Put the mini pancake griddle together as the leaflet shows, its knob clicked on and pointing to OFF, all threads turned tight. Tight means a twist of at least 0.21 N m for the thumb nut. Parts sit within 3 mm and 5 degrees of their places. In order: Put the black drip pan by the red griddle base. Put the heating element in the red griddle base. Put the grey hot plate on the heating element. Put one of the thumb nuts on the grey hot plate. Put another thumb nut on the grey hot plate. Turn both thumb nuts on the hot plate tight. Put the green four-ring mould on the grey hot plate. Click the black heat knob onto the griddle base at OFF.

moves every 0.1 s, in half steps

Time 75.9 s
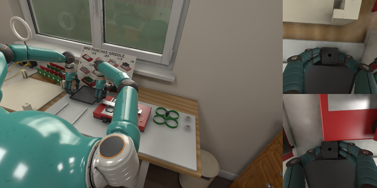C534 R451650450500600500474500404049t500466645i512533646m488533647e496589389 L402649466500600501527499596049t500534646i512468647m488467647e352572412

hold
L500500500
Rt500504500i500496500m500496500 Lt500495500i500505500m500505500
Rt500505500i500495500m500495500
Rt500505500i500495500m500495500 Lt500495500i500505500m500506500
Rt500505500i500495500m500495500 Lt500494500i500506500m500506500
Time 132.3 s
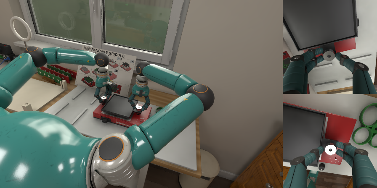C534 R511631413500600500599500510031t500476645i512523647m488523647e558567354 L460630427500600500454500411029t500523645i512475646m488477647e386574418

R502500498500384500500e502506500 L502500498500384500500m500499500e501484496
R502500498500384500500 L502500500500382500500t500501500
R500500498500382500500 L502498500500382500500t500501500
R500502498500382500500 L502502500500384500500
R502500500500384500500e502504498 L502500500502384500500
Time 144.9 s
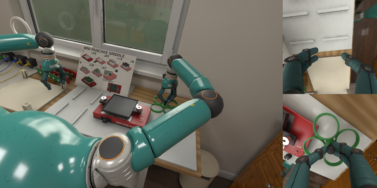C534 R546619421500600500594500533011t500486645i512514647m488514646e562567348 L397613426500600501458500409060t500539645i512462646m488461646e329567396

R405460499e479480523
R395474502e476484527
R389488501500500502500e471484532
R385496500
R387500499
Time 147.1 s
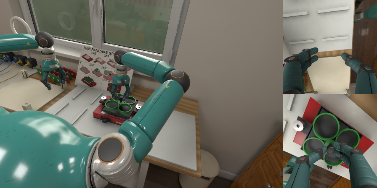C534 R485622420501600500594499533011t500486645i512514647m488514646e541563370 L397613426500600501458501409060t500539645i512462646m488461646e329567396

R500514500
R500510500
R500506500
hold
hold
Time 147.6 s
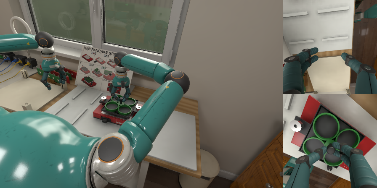C534 R485625420501600500594499533011t500486645i512514647m488514646e541564370 L397613426500600501458501409060t500539645i512462646m488461646e329567396

Rt500512495i500490497m500491497 L513502494t500496500i500504500m500504500
Rt500504499i500497499m500497499 L528504486500502500500t500495500i500505500m500505500
Rt500499500i500501500m500501500 L550506477t500495500m500505500
R500498500t500498500i500502500m500502500 L569508469500502500500t500496500i500504500m500505500e544492532
R500494500t500497500i500503500m500503500 L589512458500504500500t500497500m500502500e563488541
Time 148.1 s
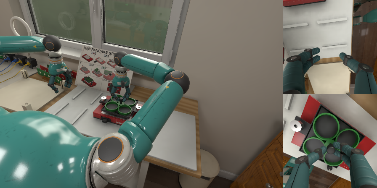C534 R485624420501600500594499533016t500483646i512516647m488516647e541564370 L410615420500600501456501410049t500533646i512467646m488467646e336567401

R502486500t500496500i500504500m500504500 L604512450500504500500t500490498i500508499m500507499
R506474497t500489500i500512500m500512500 L610514447498506500500t500496499i500503500m500503500
R517468492t500481500i500519500m500519500 L610514447498506498500t500501500i500500501m500501500
R537468483t500482500i500518500m500517500 L610514447500504498500m500498501e604494535
R556470471e540482457 L610514447500504498500i500498500e616492524
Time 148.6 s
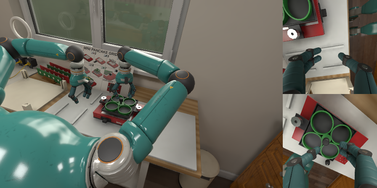C534 R489618418501600500594499533050t500466646i512533647m488533647e544562367 L437619407500600500453500412043t500530645i512470647m488470646e362565414

R578478460i500505499 L612514447500504500500e621492517
R595488453 L610514447500504500500
R606496448 L610514447500506498500
R608498446 L610516447500506498500
R611498445 L610518447500504498500e618504478
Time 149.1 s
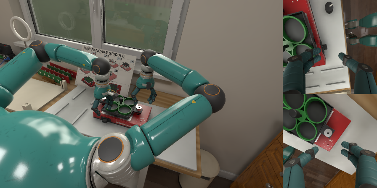C534 R518614404501600500594499533059t500461646i512538646m488537647e561562346 L471623390500600500448500415045t500531645i512469646m488469647e396565415

R611500445 L608524446500504498500e613506469
R611500445 L602534451500504500500e608518464
R611500445500500502500 L593544454500504498500e596524463
R608498446 L576548462500504498500
R606498448 L558546472
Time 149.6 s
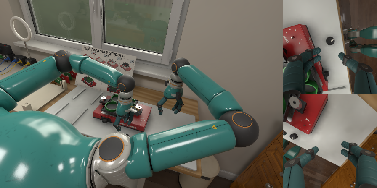C534 R549614389500600501594500533059t500461646i512538646m488537647e571565320 L496634378500600500445500416045t500531645i512469646m488469647e424570405

R593500454 L537540483500502498500
R576500462 L519528493
R554498475 L506514497
R534498485
R517500492
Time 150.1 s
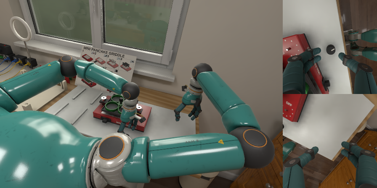C534 R565614381500600500594500533059t500461646i512538646m488537647e573567307 L500639376500600500445500417045t500531645i512469646m488469647e430574403

hold
hold
R498500500
hold
hold
L500508500t500497500i500504500m500504500
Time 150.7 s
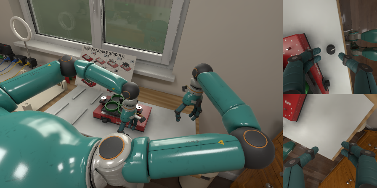C534 R565614381500600500594500533059t500461646i512538646m488537647e573567307 L500639376500600500445500417045t500531645i512469646m488469647e430574403

L498516500t500495499m500504499
L494524497t500498500i500503500m500503500
L494528497t500494499i500504499m500505499
L496528497t500488497i500510498m500511498
L498524498t500501501i500500501m500500501
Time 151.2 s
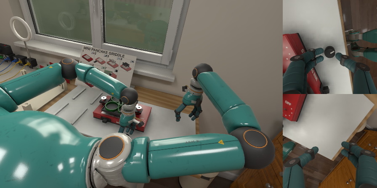C534 R565614381500600500594500533059t500461646i512538646m488537647e573567307 L499646376500600500445500417026t500521643i512477645m488478646e429578404

L498518498i500497501m500497501
L498510500
L500504500i500498500
hold
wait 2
Lt500495500i500505500m500506500
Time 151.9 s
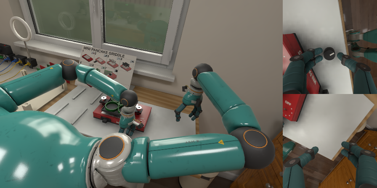C534 R565614381500600500594500533059t500461646i512538646m488537647e573567307 L498648376500600500445500417037t500528646i512473647m488474647e430579404

hold
Lt500495500i500505500
Lt500495500i500505500m500506500
Lt500495500i500505500m500506500
Lt500497500i500505500m500506500
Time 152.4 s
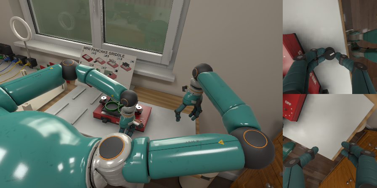C534 R565614381500600500594500533059t500461646i512538646m488537647e573567307 L498648376500600500445501417024t500522646i512480647m488481647e430579404

Lt500492497i500505498m500506498
Lt500477490i500516494m500516493
Lt500465480i500526488m500526487
Lt500463477i500529486m500529485
L500496500t500464478i500530485m500530485
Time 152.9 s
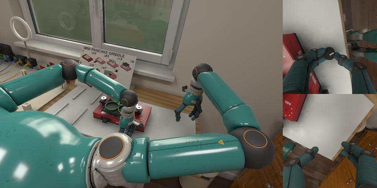C534 R565614381500600500594500533059t500461646i512538646m488537647e573567307 L498648376500600500445501417019t500518644i512481646m488483646e430579404

L500488500500498500500t500465479
L502474502500492500500
L503460505500482500500
L507450509500468500500
L513446512500456500500
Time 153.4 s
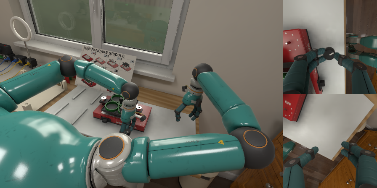C534 R565614381500600500594500533059t500461646i512538646m488537647e573567307 L500638377501600500461500408019t500518644i512481646m488483646e429574403

L514450516500446500500
L514460516500438500500
L514468516500434500500
L516474516500432500500e508474485
L516478518500432500500
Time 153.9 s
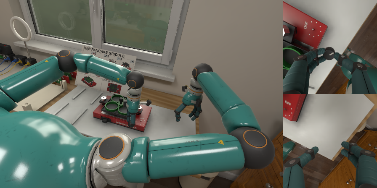C534 R565614381500600500594500533059t500461646i512538646m488537647e573567307 L504628382500600500521500402019t500518644i512481646m488483646e431567400

L516482518500434500500
L516486518500434500500
L516488516500434500500
L516492516502434500500
L516496518502432500500
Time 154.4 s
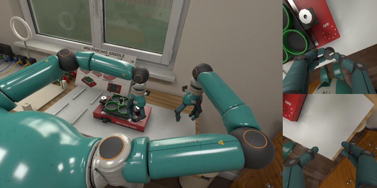C534 R565614381500600500594500533059t500461646i512538646m488537647e573567307 L508625386500600501575501434019t500518644i512481646m488483646e433564396

L514500518500432500500
L514500518500434498500
L516500516500434500500
L516500516500434500500
L516502518500434500500
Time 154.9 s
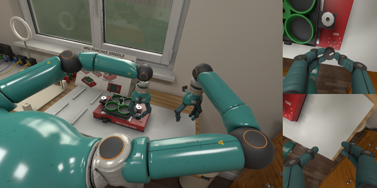C534 R565614381500600500594500533059t500461646i512538646m488537647e573567307 L512625391500600500600500492019t500518644i512481646m488483646e437564393

L514504516500434500500
L514508516500434500500
L516512518502436500500
L514516516500440500500
L513516512500448498500
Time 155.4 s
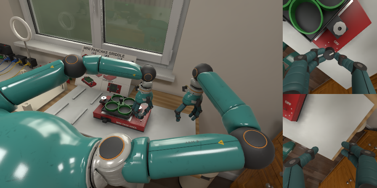C534 R565614381500600500594500533059t500461646i512538646m488537647e573567307 L516628395500600500589500545019t500518644i512481646m488483646e441567390

L509516511500462498500t500466480i500531484
L505512507500476500500
L502508502500488500500
L500504500502496500500
L500500502
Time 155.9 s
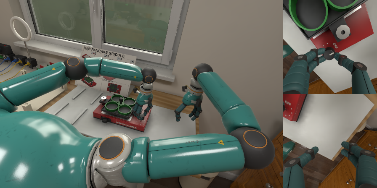C534 R565614381500600500594500533059t500461646i512538646m488537647e573567307 L517631397500600501577500563019t500518644i512481646m488483646e442569389

L500500500500500500500
L500500500
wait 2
L500502500
L500504500498502502500
L500508498495504503500
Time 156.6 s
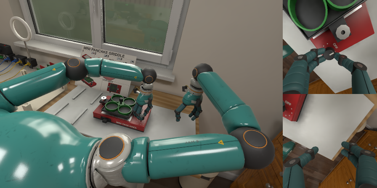C534 R565614381500600500594500533059t500461646i512538646m488537647e573567307 L517631397499600499578501563019t500518644i512481646m488483646e443569389

L501512496
L501514496498502502500
L500514498497502504500
L500514500
L500512500
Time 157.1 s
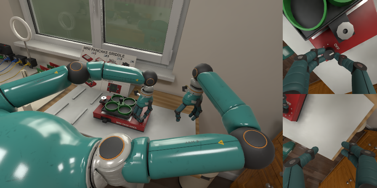C534 R565614381500600500594500533059t500461646i512538646m488537647e573567307 L517635396497600497579504561019t500518644i512481646m488483646e445573388

L500508500
L500506500
hold
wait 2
L500502500
L500506500
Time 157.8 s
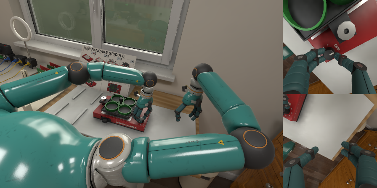C534 R565614381500600500594500533059t500461646i512538646m488537647e573567307 L517636396497600497579504561019t500518644i512481646m488483646e445573388

L500510500
L500514500t500466481m500531484
L500520500
L500526500
L500528500t500465479i500530487m500529486
L500530500
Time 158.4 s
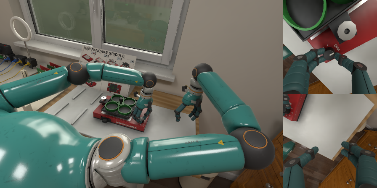C534 R565614381500600500594500533059t500461646i512538646m488537647e573567307 L517637396498600498579503562019t500518644i512481646m488483646e445574388

hold
hold
hold
L500524500
L500520500
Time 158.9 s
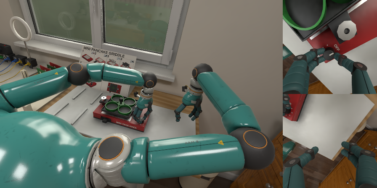C534 R565614381500600500594500533059t500461646i512538646m488537647e573567307 L517637396497600497579504562019t500518644i512480646m488483646e445574388

L500512500
L498504500
L498500500
L500496500
hold
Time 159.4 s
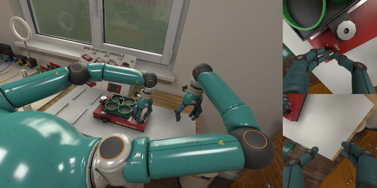C534 R565614381500600500594500533059t500461646i512538646m488537647e573568307 L517637396497600497579504561019t500518644i512480646m488483646e445574388

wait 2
Lt500481492i500516494m500516494
Lt500500499i500501500m500501500
Lt500501500i500499500m500499500
Lt500502500i500497500m500498500
L500498500t500502500i500496500m500497500
Lt500508500i500492499m500491499
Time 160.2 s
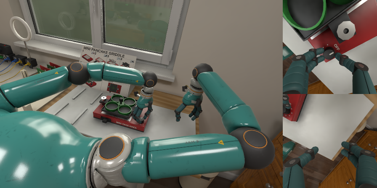C534 R565614381500600500594500533059t500461646i512538646m488537647e573567307 L517636396497600497579504561027t500522644i512476647m488479647e445573388

Lt500517501i500485500m500482499
Lt500523501i500479500m500477500
hold
hold
Lt500504500
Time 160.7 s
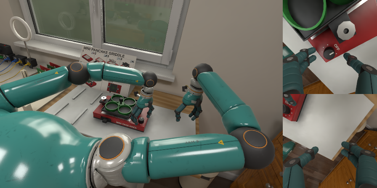C534 R565614381500600500594500533059t500461646i512538646m488537647e573567307 L517636396497600497579504561074t500546646i512455647m488455647e445573388

Li500499500
hold
L500500500
L500496500
L500488500
L494478503
L483464504e481466509
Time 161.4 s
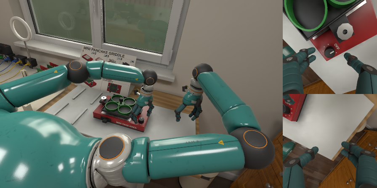C534 R565614381500600500594500533059t500461646i512538646m488537647e573567307 L516633396497600497579504561074t500546646i512455647m488455647e444572388

L464454509
L442448514
L419450519
L400454525500500498500
L385462529
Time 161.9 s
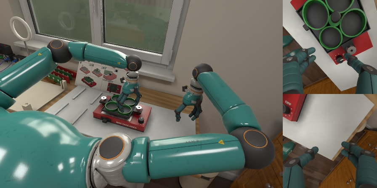C534 R565614381500600500594500533059t500461646i512538646m488537647e573567307 L499620401498600498579502561075t500546646i512455647m488455647e425557400

L377470529
L377478529
L375484529e377476525
L373490529500500500500e377482515
L375494529e376492509
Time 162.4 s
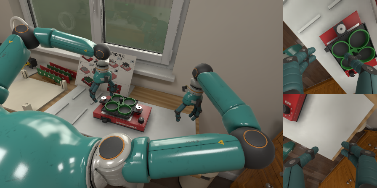C534 R565614381500600500594500533059t500461646i512538646m488537647e573567307 L461614410500600499579501561075t500546646i512455647m488455647e390549409

L375496531e379502501
L375498531e378506491
L373502529e379512483
L375498529500500500500e381516473
L375498531e384518464
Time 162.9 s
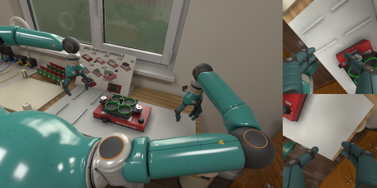C534 R565614381500600500594500533059t500461646i512538646m488537647e573567307 L426614418501600499579500561075t500546646i512455647m488455647e355551405

L377498531
L385498529502500500500
L400500523
L423498518
L448498513
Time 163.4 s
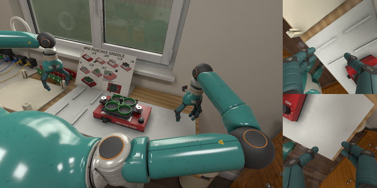C534 R565614381500600500594500533059t500461646i512538646m488537647e573567307 L400613424501600500579499561075t500546646i512455647m488455647e332558394

L473500508
L489500505
hold
hold
hold
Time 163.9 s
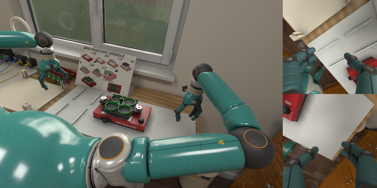C534 R565614381500600500594500533059t500461646i512538646m488537647e573567307 L396613425500600500579500561075t500546646i512455647m488455647e329559392

hold
hold
hold
hold
hold
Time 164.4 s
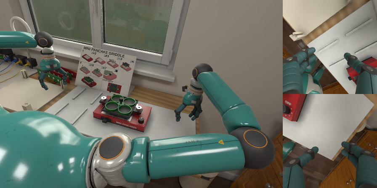C534 R565614381500600500594500533059t500461646i512538646m488537647e573567307 L397613425500600500579500561075t500546646i512455647m488455647e329559392

done
